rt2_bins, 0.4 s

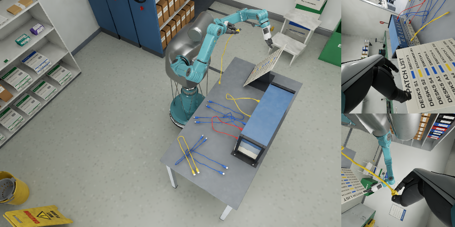R 368 4 1461, 68 53 -50, -62 79 0, 2, tips 12 35 124, 16 60 126, 7 45 62. L 539 327 1181, 50 27 -82, -48 88 0, 46, tips 15 -5 124, 15 -88 126, 6 -44 74. Base. Camera 812 -1204 2526, -36 38 -85, 82 57 -9

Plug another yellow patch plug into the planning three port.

0 128 128 128 128 128 128 255 128 128 128 128 128 128 128 128 128 128 128 128 128 128 128 134 128 128 128 128 128 128 128 128 128 128 127 128
